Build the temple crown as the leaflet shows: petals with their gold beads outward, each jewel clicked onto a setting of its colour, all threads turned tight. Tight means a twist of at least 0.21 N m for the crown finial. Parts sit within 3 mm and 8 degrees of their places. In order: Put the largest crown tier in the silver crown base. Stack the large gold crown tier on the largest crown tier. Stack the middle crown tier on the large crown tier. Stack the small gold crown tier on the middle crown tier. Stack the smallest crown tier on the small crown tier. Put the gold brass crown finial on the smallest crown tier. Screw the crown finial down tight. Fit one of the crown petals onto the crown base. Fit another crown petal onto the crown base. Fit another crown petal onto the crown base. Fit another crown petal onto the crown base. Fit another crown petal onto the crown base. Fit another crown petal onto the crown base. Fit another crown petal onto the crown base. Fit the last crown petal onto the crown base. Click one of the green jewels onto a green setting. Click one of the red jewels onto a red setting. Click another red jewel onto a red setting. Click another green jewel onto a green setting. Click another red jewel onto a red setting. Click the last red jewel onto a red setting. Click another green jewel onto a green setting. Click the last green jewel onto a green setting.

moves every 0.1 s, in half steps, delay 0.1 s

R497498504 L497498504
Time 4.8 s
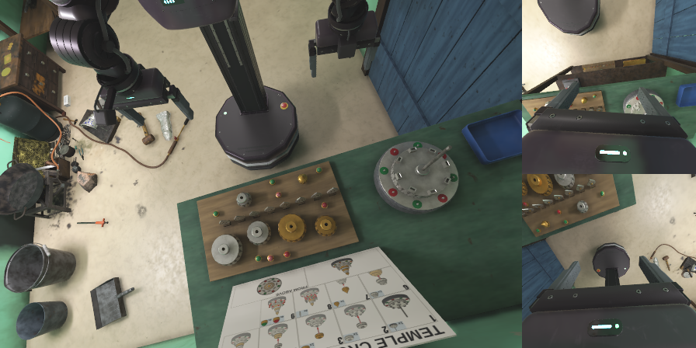C569 R423616324500600500400500498110e369541379 L522633356500600500600500502110e538547428

R497494504 L497494504
R496484502e505488497 L498484501e499484494
R496472502e504472496 L498468501e499468494
R497458504e505462497 L497456504e499458494
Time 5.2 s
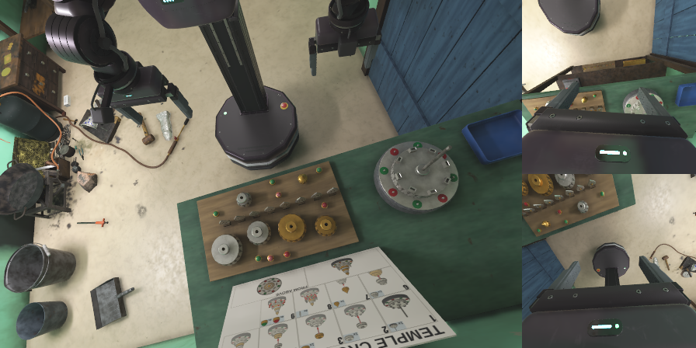C569 R423612324500600500400500498110e369537379 L522630356500600500600500502110e538543428

R497450504e509458500 L497448504e496454496
R497446504e510456502 L497446504e496454496
R497452504e506460499 L497452504e497456495
R499458503e505462497 L497460504e499458494
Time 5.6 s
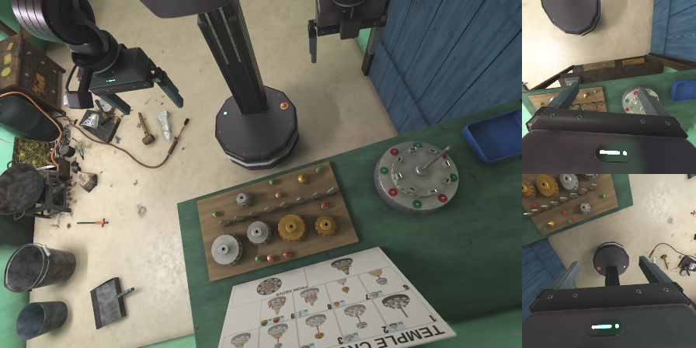C569 R423601324500600500400500498110e369527380 L522619356500600500600500502110e538534429

R498458501e505462497 L498458501e498458492
R496458502e505462497 L498458501e499458494
R497458504e505462497 L497456504e499458494
R497460504e505460497 L497458504e499458494
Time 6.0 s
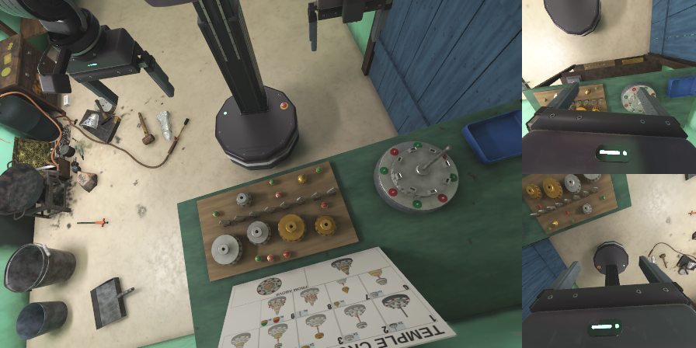C569 R423592324500600500400500498110e370518380 L522610356500600500600500502110e538524429

R497458504e505460497 L497456504e499456494
R497460504e505460497 L497460504e499458494
R497468504e502464495 L497468504e500462491
R496480502e501478493 L497480504e502474490
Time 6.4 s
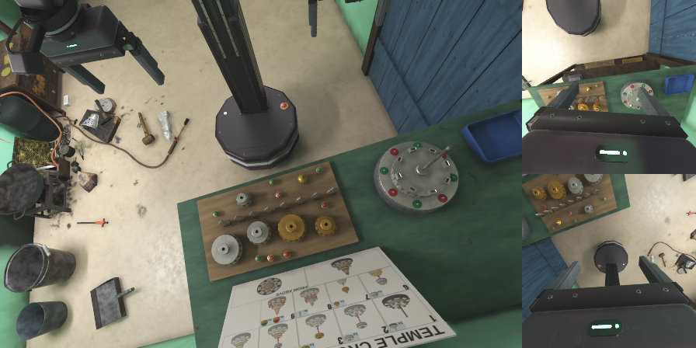C569 R423584324500600500400500498110e369509379 L522602356500600500600500502110e538515429

Re504494496
L498498501
R497500504
hold
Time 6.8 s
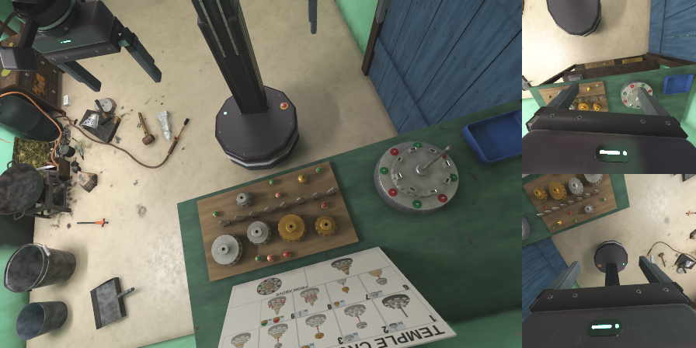C569 R423584324500600500400500498110e369508379 L522601356500600500600500502110e538514428

hold
R480498517 L497496504
R458498532
R436498546
R421498556e415490527
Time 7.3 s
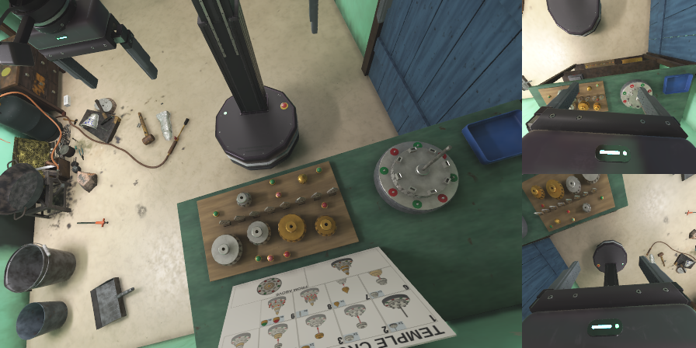C569 R418583328500600500400500498110e358507381 L522601356500600500600500502110e538514428

R414498561e418482546
R415498563e422486553
R416498565e420498550
R417500562e421508547
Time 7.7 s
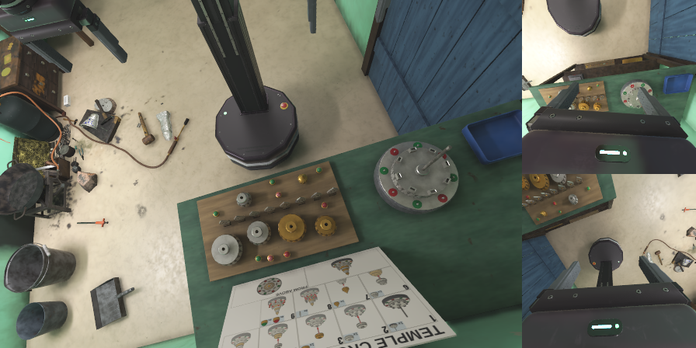C569 R400583341500600500400500498110e339505392 L522601356500600500600500502110e538514428

R416500560e422514550
R418500559e428518552
R431498550e444518544
R448498540e461514533
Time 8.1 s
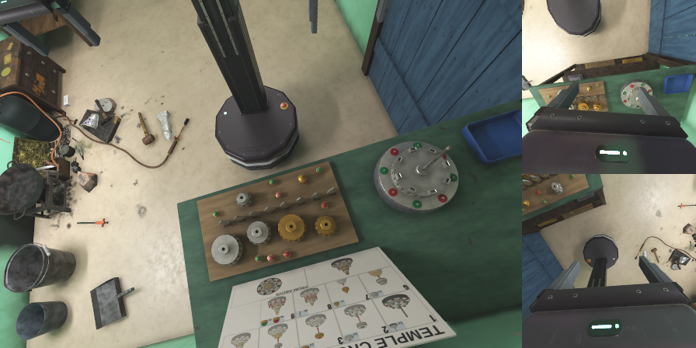C569 R382584354500600500400500498110e322509404 L522601356500600500600500502110e538514428

R466498526
R480500514
R492500506
hold
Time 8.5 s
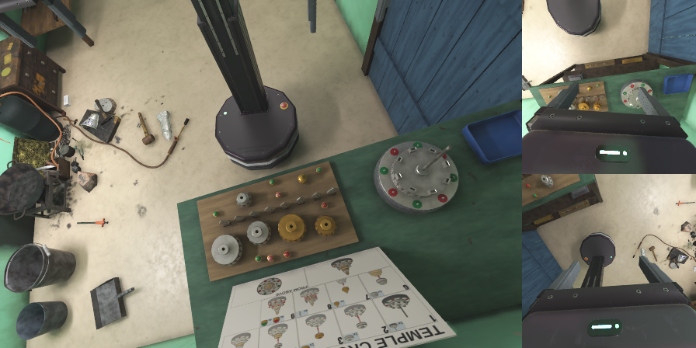C569 R376584358500600500400500498110e318511407 L522601356500600500600500502110e538514428

hold
hold
hold
hold
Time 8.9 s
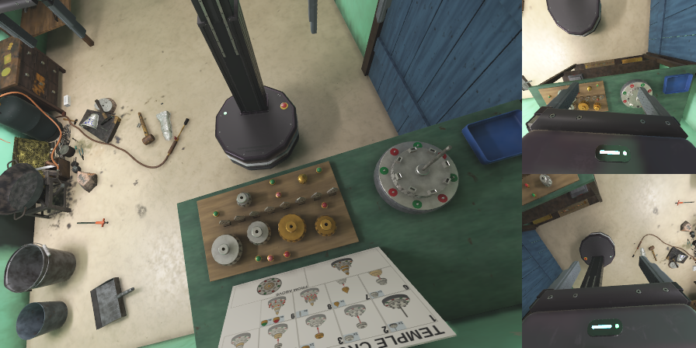C569 R376584358500600500400500498110e318511407 L522601356500600500600500502110e538514428

R497498504
R496498504
hold
hold
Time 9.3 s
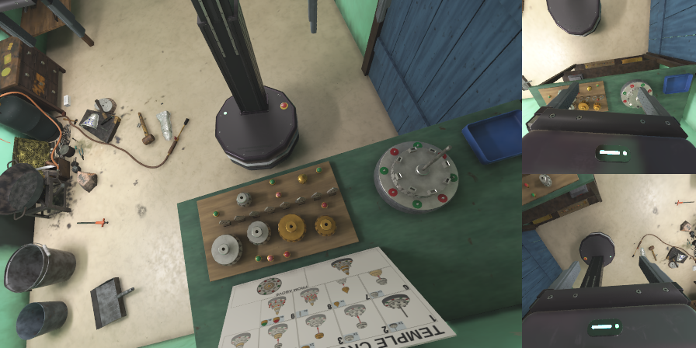C569 R376583359500600500400500498110e318511407 L522601356500600500600500502110e538514428

hold
B502500501
B508501505
B517503510
R501500497 B526504515
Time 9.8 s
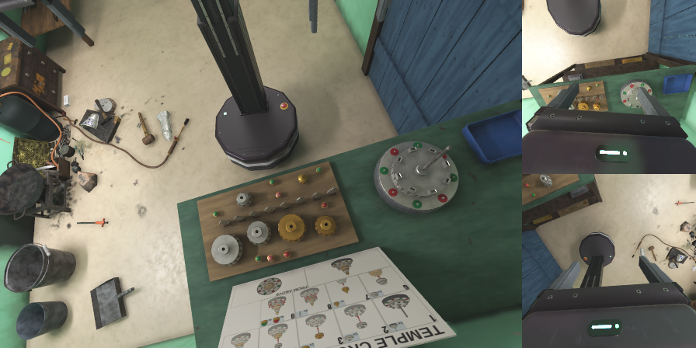C569 R376583357500600500400500497110e319511402 L523600356500600500600500503110e539514426

B534505520
B540506524
B544507526
B547507527
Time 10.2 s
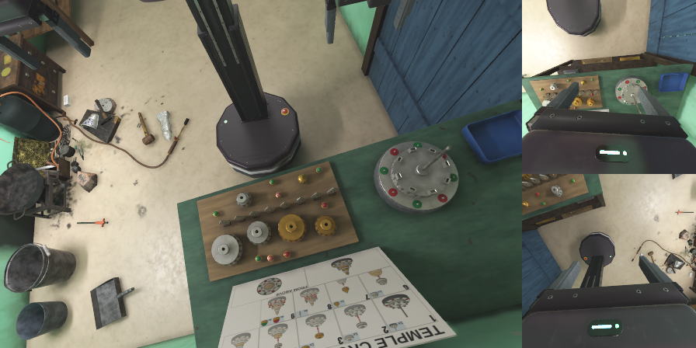C569 R386584337500600500400500491110e326511378 L532601346500600500600500510110e543514417

B548507528
B546507528
B543507526
B540506523
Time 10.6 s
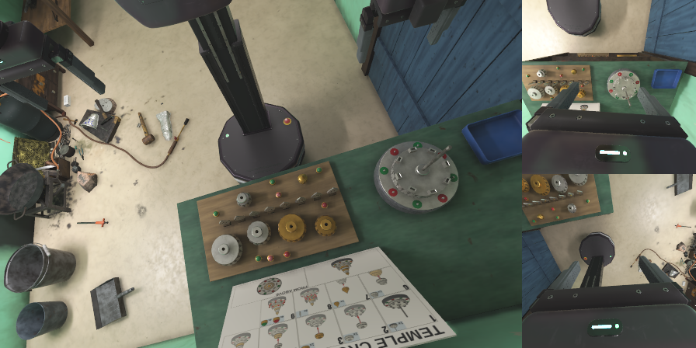C569 R399583314500600500402500482110e336511351 L544601335500600500598500518110e550514408

B534505520
B526504516
B518503511
B509501505
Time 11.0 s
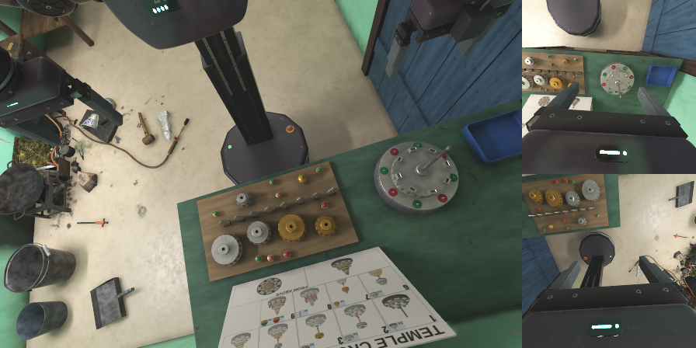C569 R410584299500600501403500477110e343511334 L553601328499600500597500523110e554514403

hold
hold
hold
hold
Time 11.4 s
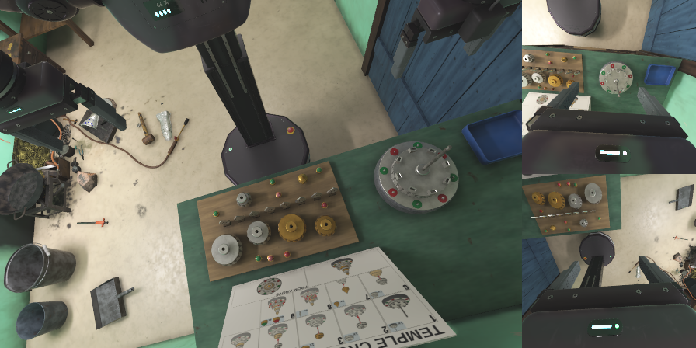C569 R410583299500600500403500476110e343511334 L553600329500600500597500524110e554514402

hold
hold
hold
hold
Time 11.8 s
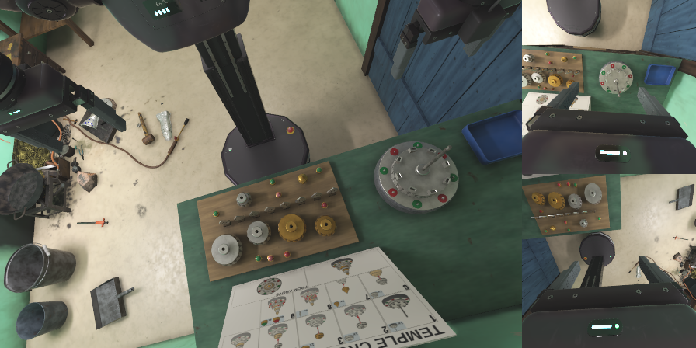C569 R411584298500600500403500476110e344511333 L554601327500600500597500524110e554514402

hold
hold
hold
hold
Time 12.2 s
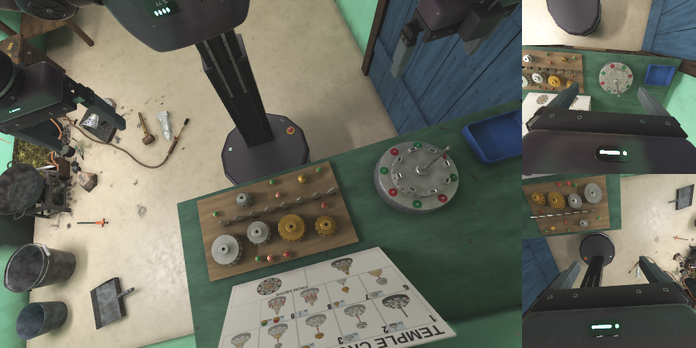C569 R410583299500600500403500476110e344511333 L554601328500600500597500524110e554514402

hold
hold
hold
L499498503498500501500
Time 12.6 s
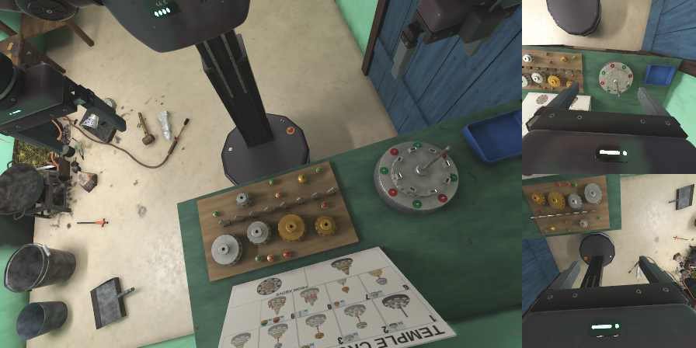C569 R411583298500600500403500476110e344511333 L554601328500600500597500524110e554514402

L501500502496502502500
R498500501 L505500502495502503500
L507500501494502505500
L507502501492504506500
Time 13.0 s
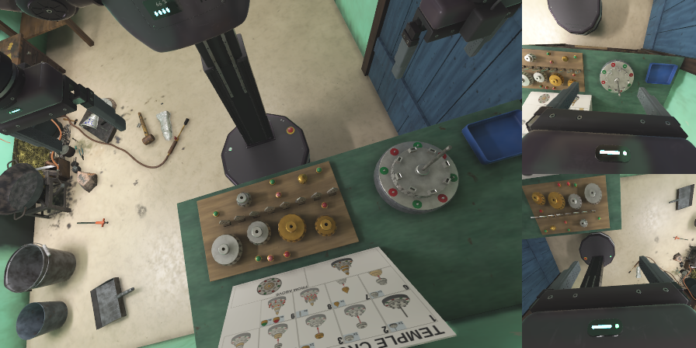C569 R410583298500600500403500476110e344511333 L555601328498600497597503523110e555517404

L509504500488506508500
L508506498487508509500
L507508496486508512500
L504510494484510513500e523548524
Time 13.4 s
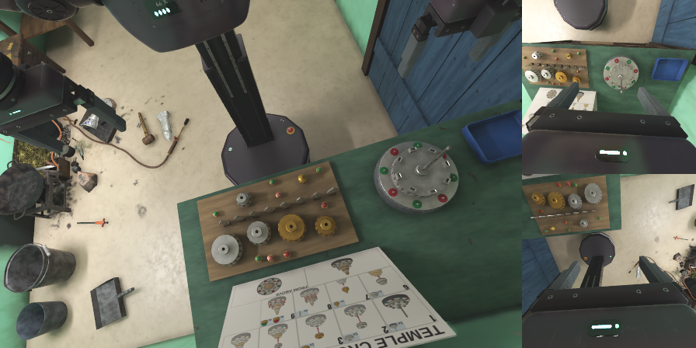C569 R411583298500600500403500476110e344511333 L557602327491599489598511517110e559523410

L499514489481514512500e525556523
L495518485479516513500e523560520
L489520479478518514500e522564513
L481520471477522512500e523570506
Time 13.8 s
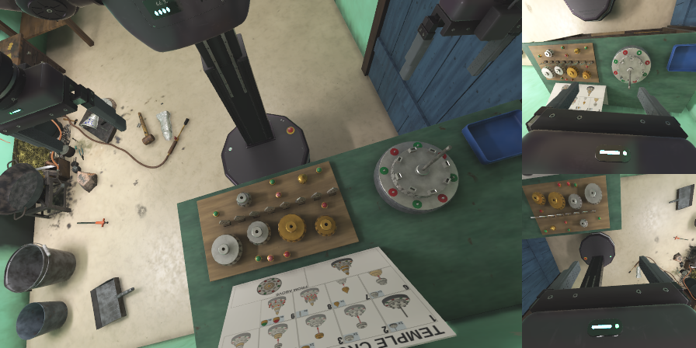C569 R411583298500600500403500476110e344511333 L557606323478595476597523504110e564536415

L470520463474526511500e522574495
L458522456472530512500e521580485
L447520448471532510500e520578478
L437516442471536508500e518576464
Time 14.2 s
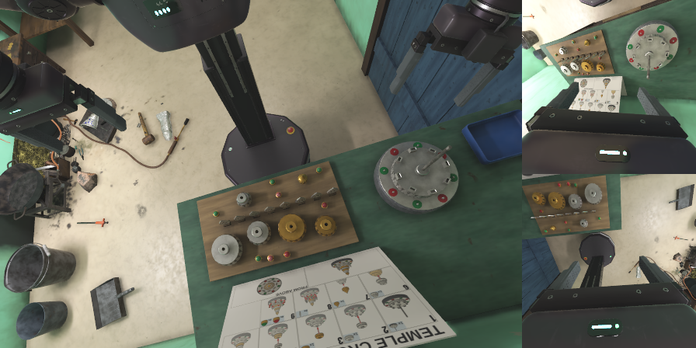C569 R411583298500600500403500476110e344511333 L550611314464586464593530478110e568552413

L425508435469540505500e515576450
Re504498498 L412502432468542503500e511570438
L402498431467546501500e508558427
L391492432467548497500e502546416
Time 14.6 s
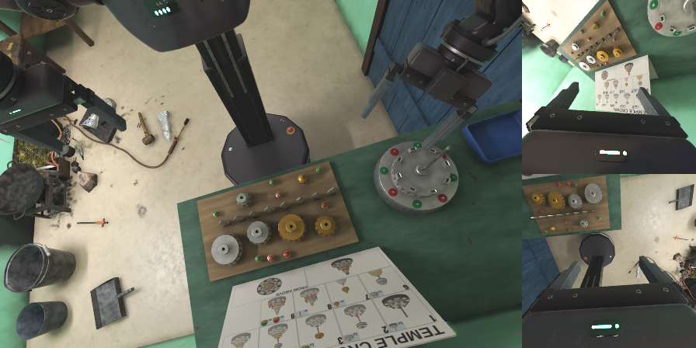C569 R411583298500600500403500476110e344511333 L533613299449575459580524445110e571567401

L381490437467550492500e497538405
L375486442468554489500e489526398
L373482452468554485500e483510396
L373480461468556480500e476492395
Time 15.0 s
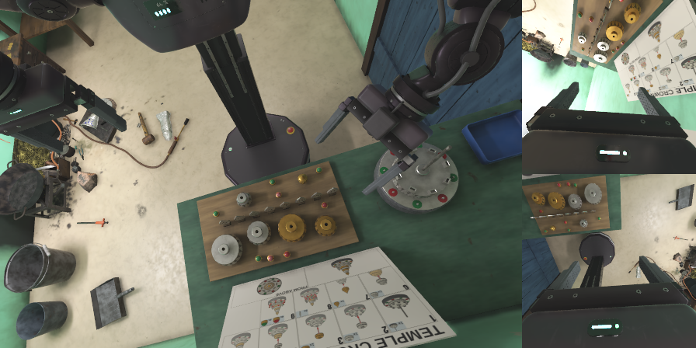C569 R411583298500600500403500476110e344511334 L507611285437570465551502414110e569572379

L375482469466556477500e471476394
L383484476466556472500e464464397
L393488484466554468500e458450409
L408490491467552465500e452440414
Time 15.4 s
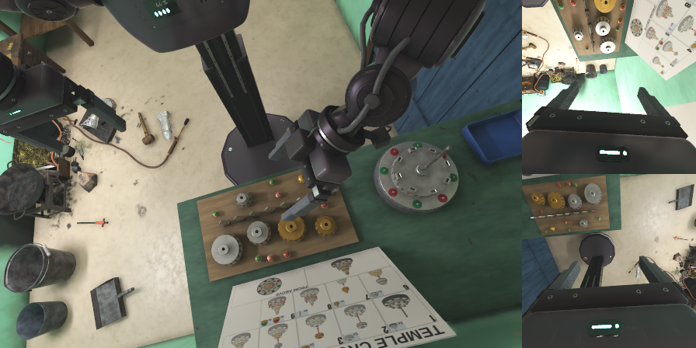C569 R410584298500600500403500476110e344511334 L481608278438574474508473404110e562565358

Re504498496 L420494493468552463500e448434423
L435500495470550459500e441428431
L452502493472546458500e442426447
L466498490472542458500e438422457
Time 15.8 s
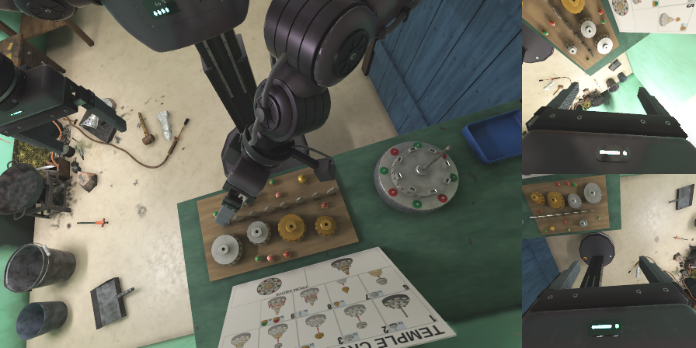C569 R410584298500600500403500476110e344511334 L465607276452585477461456419110e549549343

L479502490473540455500e435424465
L492500488474538457500e436426476
L503496483477534458500e438432484
L512494480478528457500e439438490
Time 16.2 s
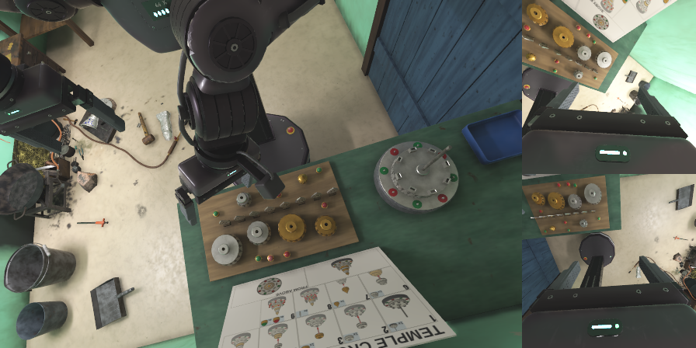C569 R410583298500600500403500476110e344511334 L461608273474592471426462445110e536533338

L519490479480526461500e442442496
L521488480482522464500e447448502
L524484481485518465500e450456503
L525482483486516469500e455464505
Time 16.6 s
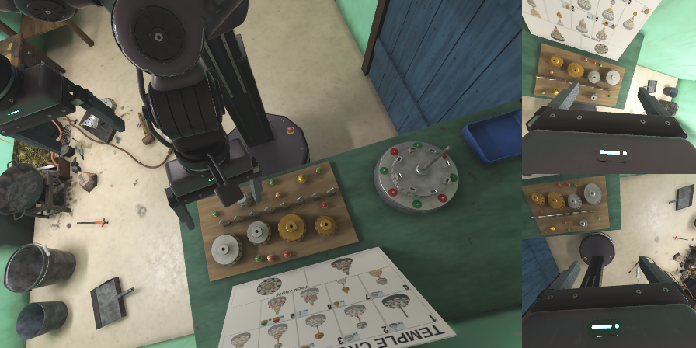C569 R410584298500600500403500476110e344511334 L465606268495592461409480465110e524521338

L523482484489514474500e462470506
L521484487491510478500e467476506
L517486489491508482500e473482505
L514488493494506488500e481488503
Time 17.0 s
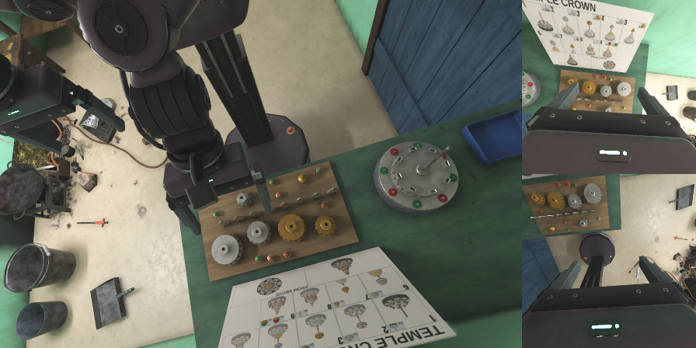C569 R410584298500600500403500476110e344511334 L469602264508588453403496475110e517515340

L510492497496504493500
hold
hold
hold
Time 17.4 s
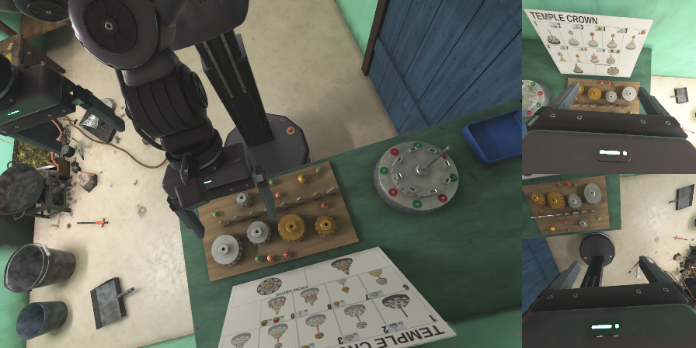C569 R410584298500600500403500476110e344511334 L471601263511587451403500477110e516514341

hold
L501498506
hold
L503498505
hold
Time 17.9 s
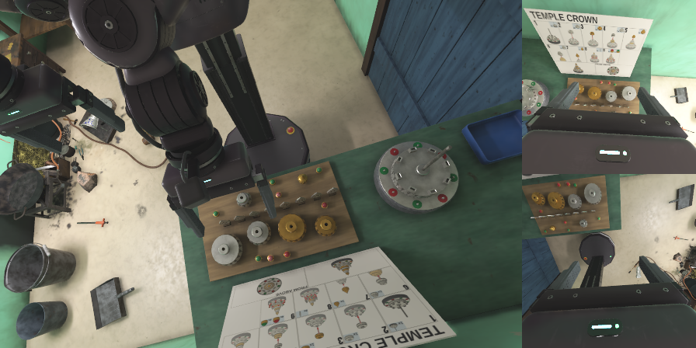C569 R410584298500600500403500476110e344511334 L471601263511587451403500477110e517514341

hold
L493520504
L481544503500502500500
L469570496500506500500
L462586488500508500500
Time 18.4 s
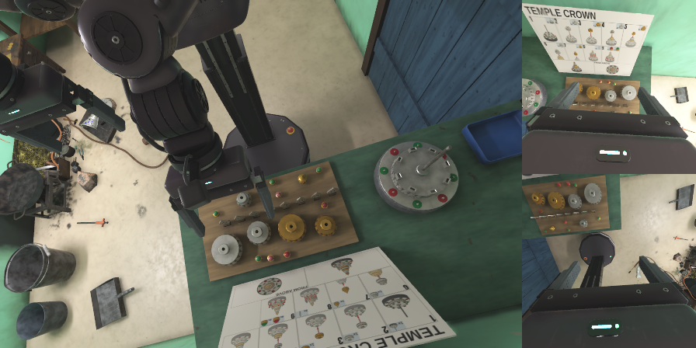C569 R410583298500600500403500476110e344511334 L468608263511587451402500478110e514518336

L461594480500508500500e455552455
L461592472500510500460
L460592473500512500460
L459592476498512501460e470582459
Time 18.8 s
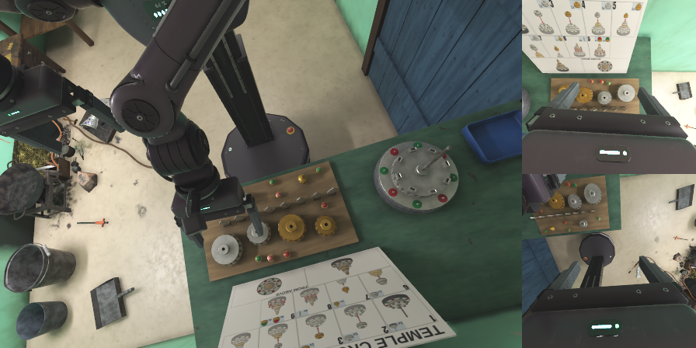C569 R410584298500600500403500476110e344511334 L459629257508587451401500485110e504530327

L459594481498512501500e479594463
L458594488498512501460e486608469
L455594496498512501460e481608476
L456596506500510500469e477604485
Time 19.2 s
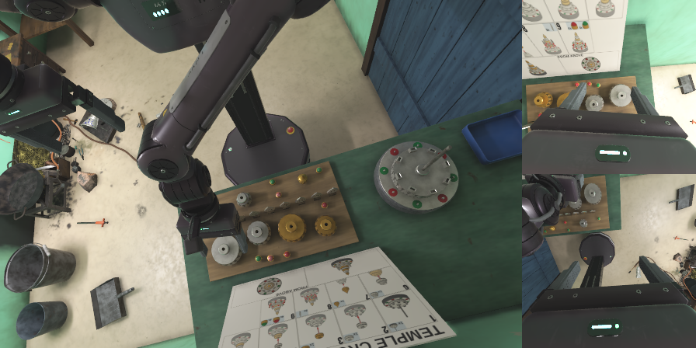C569 R410584298500600500403500476110e344511334 L449650253503587451400500494069e500552320

L456594515500510500500e478600496
L463590519498508501500e483598502
L473578514498506501500e490584507
L487560509498504501500e491566509
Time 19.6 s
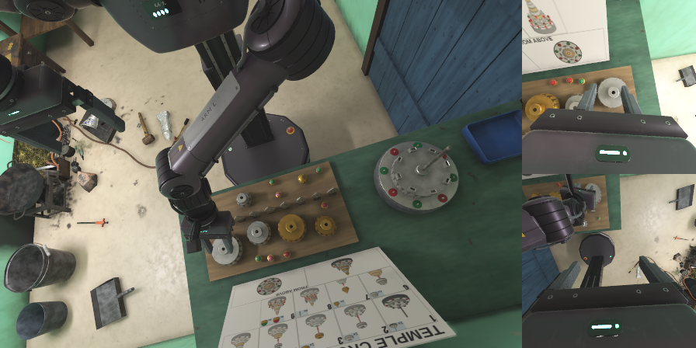C569 R410584298500600500403500476110e344511334 L440670255500587451400500501045e496572320

L496538504e497544508
L499522503500502500500e496528506
L501510502
hold
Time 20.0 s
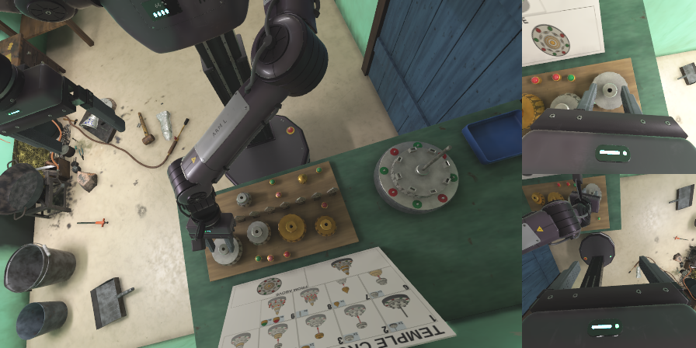C569 R410583298500600500403500476110e344511334 L438679256499587451400500502045e495579322

hold
L502496504
hold
hold
hold
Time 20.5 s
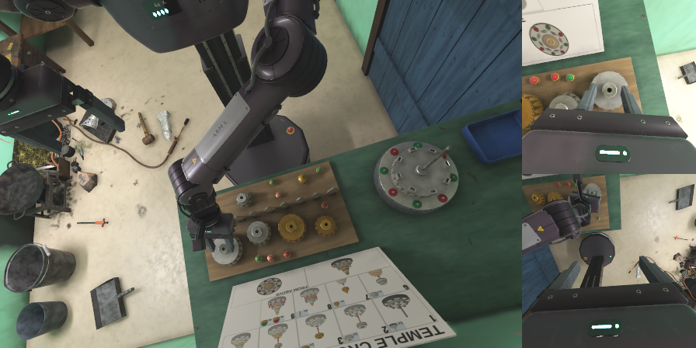C569 R410584298500600500403500476110e344511334 L438679256499587450400500502045e496578322

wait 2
L500506500
L501516497
L501518502
L502512504
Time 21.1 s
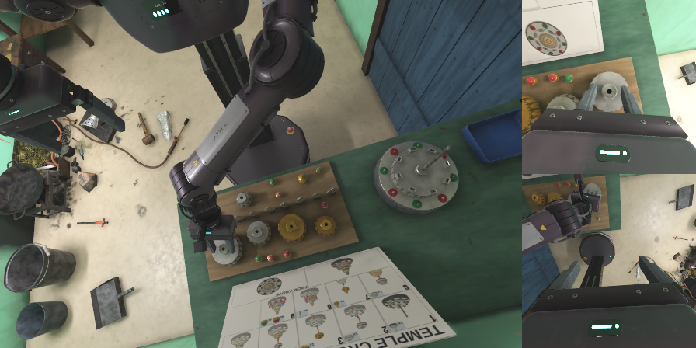C569 R410584298500600500403500476110e344511334 L438681255499587451400500502045e494580322

hold
L503500501
L501498502498500501460
L502498504498500501460
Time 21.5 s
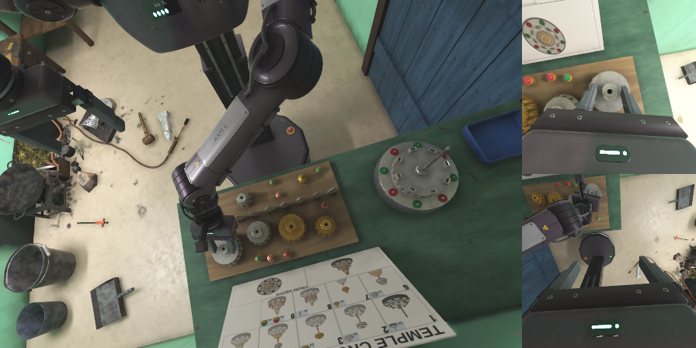C569 R410584298500600500403500476110e344511334 L438682255499587450400500502045e494581322

L504498503500500500460
hold
hold
L502498504500500500468
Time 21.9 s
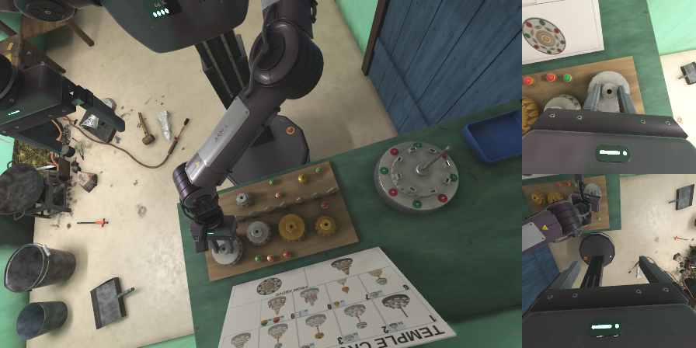C569 R410584298500600500403500476110e344511334 L438682255499587450400500502029e494581322

L502494504
L504474504
L514452506
L539436516500498500500
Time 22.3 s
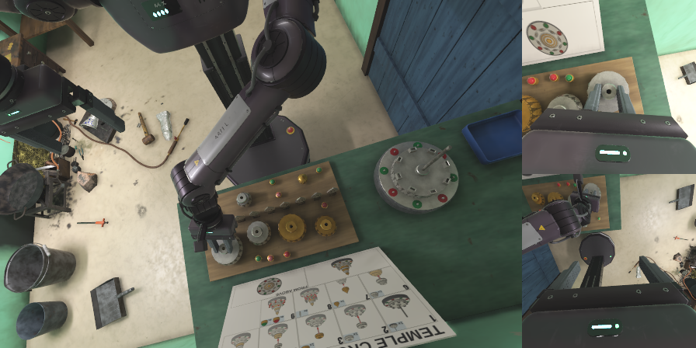C569 R410584298500600500403500476110e344511334 L439677256499587450400500503029e497577321

L565428526500496500500
L583428532500496500500
L589434534500496500500
L591440534500494500500
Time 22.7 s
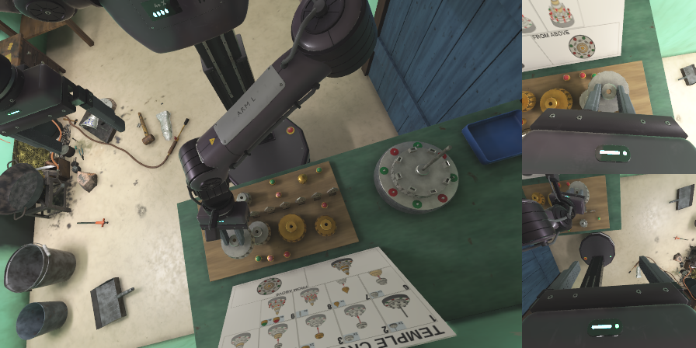C569 R410584298500600500403500476110e344511334 L456662261500587450400500500029e517566323

L591444534500494500500e583454527
L594446535500496500500
L595448537500494500500
L595448537500494500500
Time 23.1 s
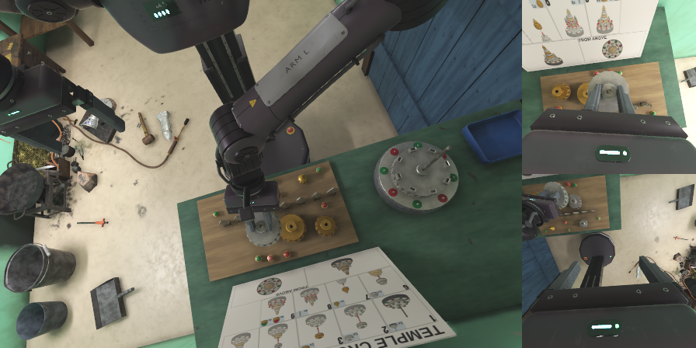C569 R410584298500600500403500476110e344511334 L476651269502586450400500496029e536557331

L597450536502494499500
L597452536502494499500e572468567
L597452536500492500500e569472575
L597454536500492500500e566482581
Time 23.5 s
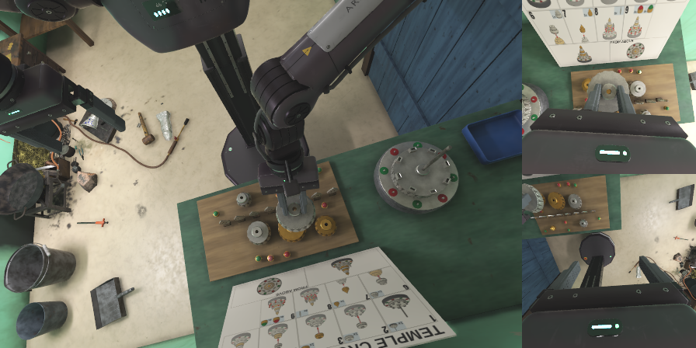C569 R410583298500600500403500476110e344511334 L497640276504587450400500491029e553550346

L598456538500494500500e560488588
L598458538500494500500e554492594
L598460538502494499500e545498594
L598460538499494498500e537506596
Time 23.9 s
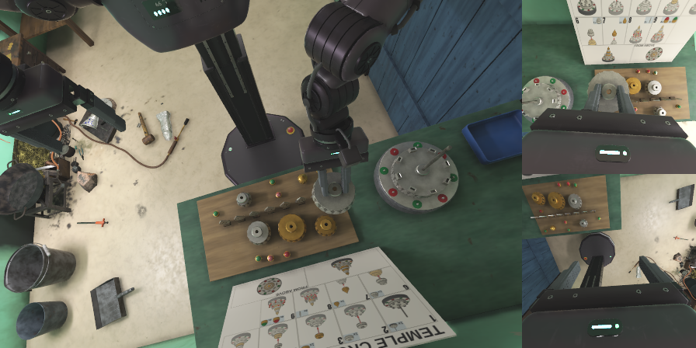C569 R410583298500600500403500476110e344511334 L518631284507587451401500486029e565548368

L597460536499494498500
L598462538500494500500
L599466537500494500500
L599470537500494500500
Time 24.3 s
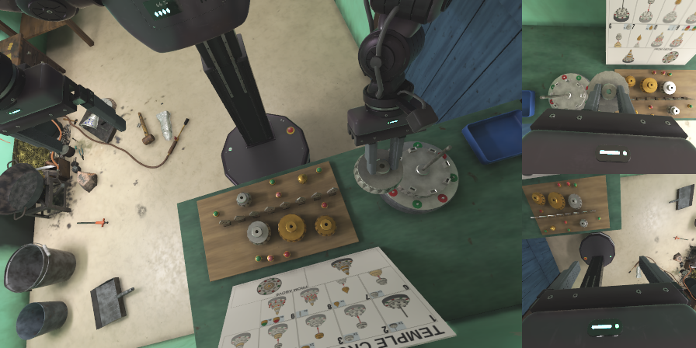C569 R411583298500600500403500476110e344511334 L540623292509587451402500482029e571553390

L599474537500494500500
L600480539
L600488539501496497500
L591508534501494497500
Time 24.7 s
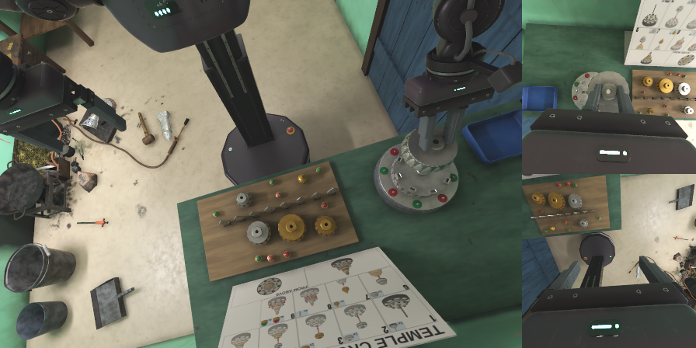C569 R411583298500600500403500476110e344511334 L563619300510587451402500479029e570561406

L575526529
L546542519500498500500
L518548509
L502538504
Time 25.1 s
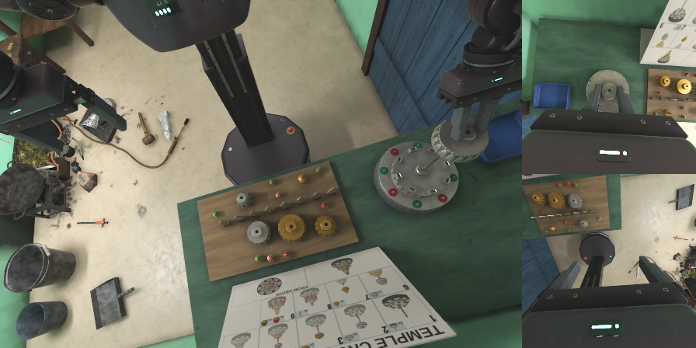C569 R411583298500600500403500476110e344511334 L574628304511587452403500477029e569564412

L496520502
L496506502
L496500502
hold
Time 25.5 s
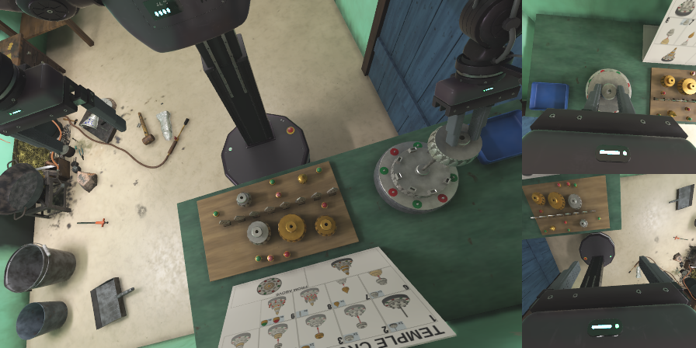C569 R411583298500600500403500476110e344511334 L574631304512587452403500477029e569564412

hold
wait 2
L494496501
L493496499
L494496501
